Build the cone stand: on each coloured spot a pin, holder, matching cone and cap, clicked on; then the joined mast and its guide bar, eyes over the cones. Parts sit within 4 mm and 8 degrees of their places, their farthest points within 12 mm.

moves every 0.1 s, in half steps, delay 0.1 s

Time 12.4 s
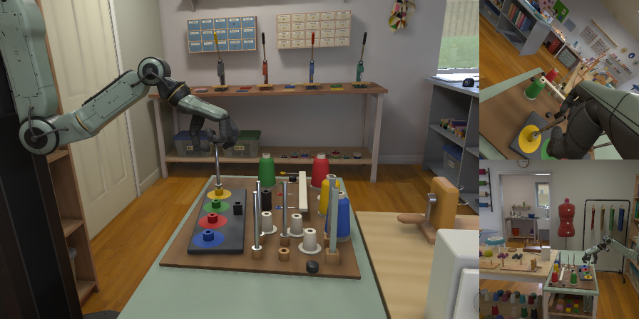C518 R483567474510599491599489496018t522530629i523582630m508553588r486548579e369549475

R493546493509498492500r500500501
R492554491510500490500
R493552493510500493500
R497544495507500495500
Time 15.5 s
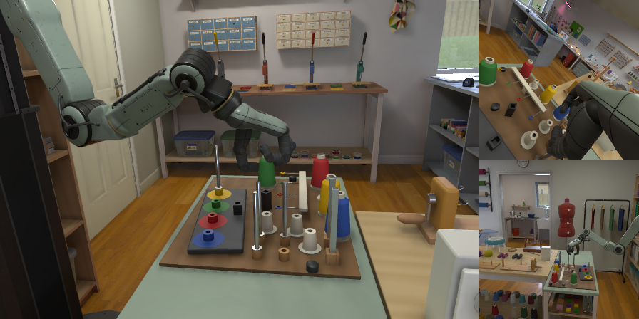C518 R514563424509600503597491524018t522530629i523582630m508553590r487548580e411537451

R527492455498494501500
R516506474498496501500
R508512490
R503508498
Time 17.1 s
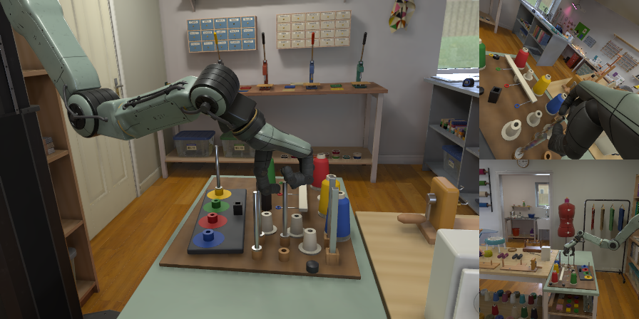C518 R521571413508600502595492529010t522535629i524577630m508553590r487548580e419531444

Rt500502498i500495498m500500497r500500497
Rt500501500i499500500m500499500r500499500
Rt500501500i500499500r500500499
Rt500500501i500500501m500500502r500500502
Rt500503501i500496501
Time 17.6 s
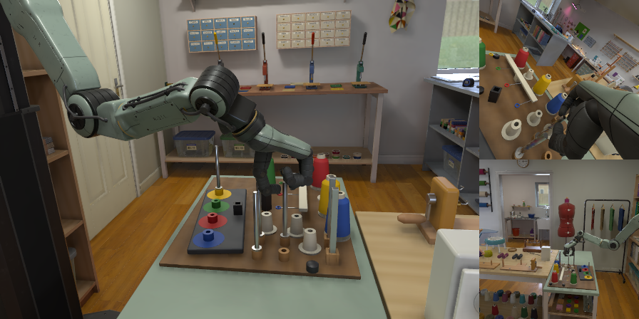C518 R521572413508600502595492529007t522537628i524574630m508552589r487548579e418531444

Rt500504501
Rt500504500i501495500
Rt500504500i501495500
Ri501495500
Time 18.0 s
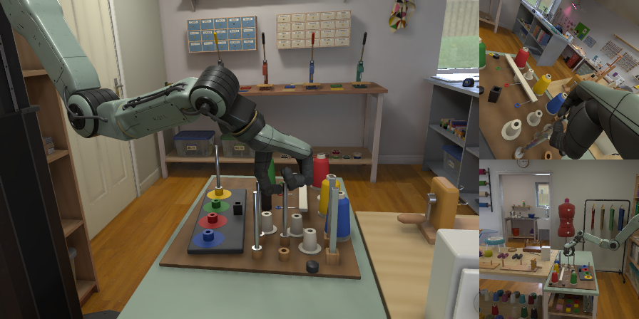C518 R521572413508600502595492529001t522541629i524570631m508552590r487548580e418531444

Rt500503500i500495500
Rt500500499i500499499
Rt500502498i500497498m500500498r500500498
Rt501505496i501495496m500499496r500500496
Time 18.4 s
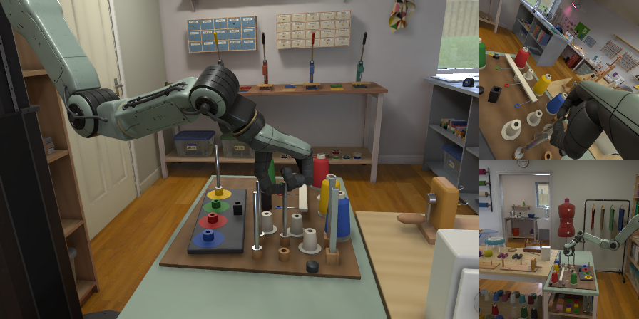C518 R521572413508600502595492529000t522541629i525567631m508552590r487548580e418531444

Rt501506497
Rt501507497i501494497m500500496r500500496
Ri501494498m500500496r500500497
Rm500500496r500500497
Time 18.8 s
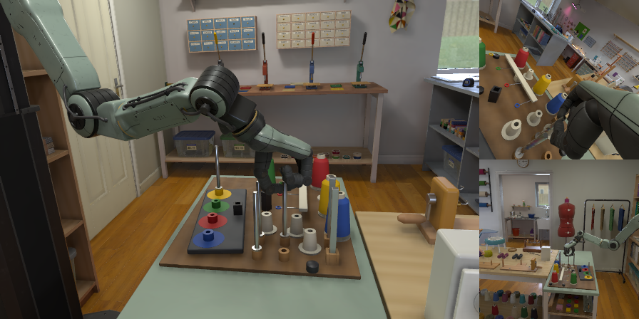C518 R521572413508600502595492529000t523542628i525566630m508552585r487548575e418531444

Rm500500496r500501497
R500498500t500508497i501493496m500500496r500501497
R500484500t501512495i502490494m500500496r500501497
R498466501i502489494r500501497
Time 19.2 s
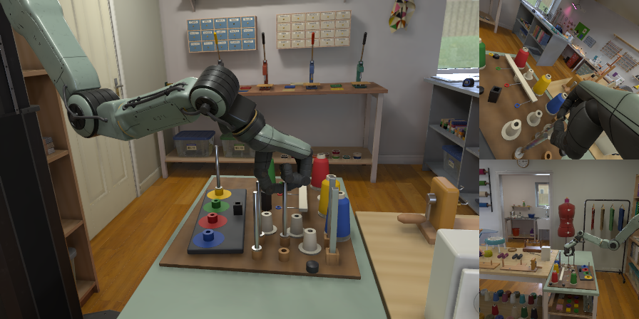C518 R521571413508600502595492529000t522543628i525566631m508552580r487549571e418531444

R489448512t502513494i503488493m500501498r500501497
R476440529500502500500t501509496i502491495m500501498
R456456549501504502500t501507497i501492496m500501498r500501498
R440480568501504502500t501508496i498492495m500501498r500502499
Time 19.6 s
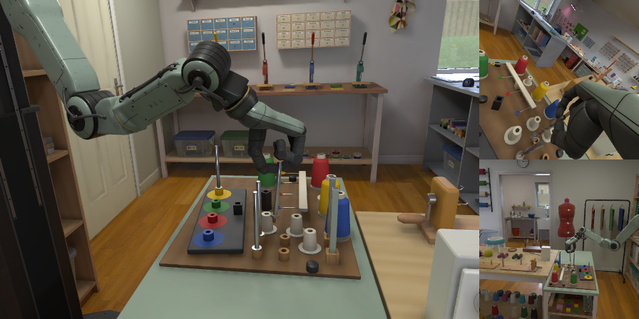C518 R518560417508600502596491528000t522543628i527566631m508553577r486550568e417532445

R432492578501504502500t502510495i500490494m500501499r500501499
R431494579501504502500t502511495i501489494
R432494578501504502500t503513494i503488493
R432496578501504502500
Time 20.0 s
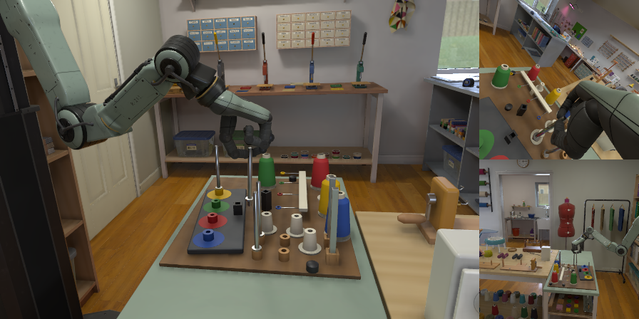C518 R503558433508600502597492525000t522543629i525566631m508554575r486552567e405541456

R432494578501504502500
R433496575501504502500
R442504567
R454514553501502502500
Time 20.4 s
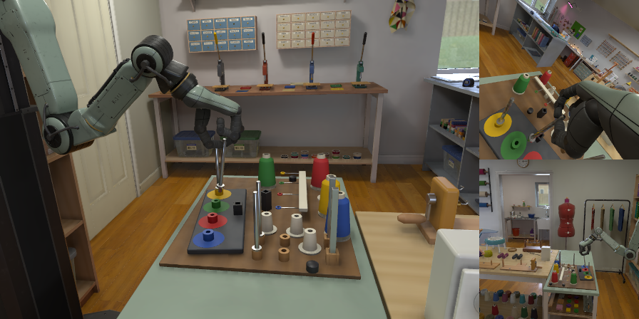C518 R488557449508600501597492521000t521544629i532564631m508554575r486552567e390546466

R473524531t504511494i495489492
R487528513
R498522504
R501510502
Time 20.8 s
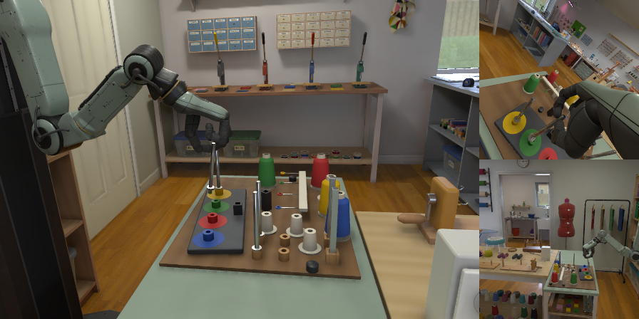C518 R482562455508600501598492521000t522544629i533564630m508554575r486552567e380548471

R500504500t505512494i495488492
hold
hold
Ri501488492
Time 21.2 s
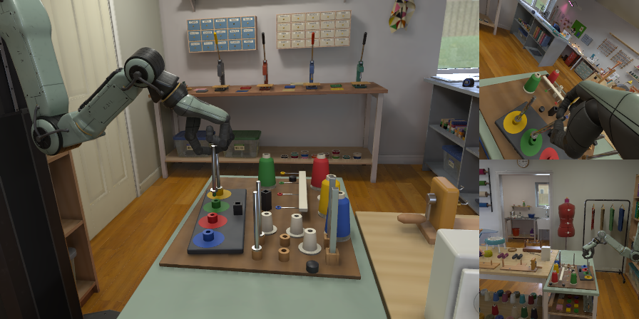C518 R482562455508600502598492521000t524543629i525566631m508554575r486552567e380548472

R500500500
Rt502509495i501492494
Ri498491494
hold
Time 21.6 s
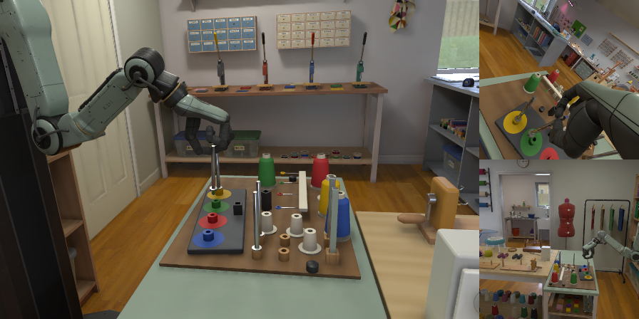C518 R482563455508600502598492521000t525543629i528566631m508554575r486552567e380548472

hold
R498500501496500498500t501510495
R498498501489500495500
R497498502483500492500
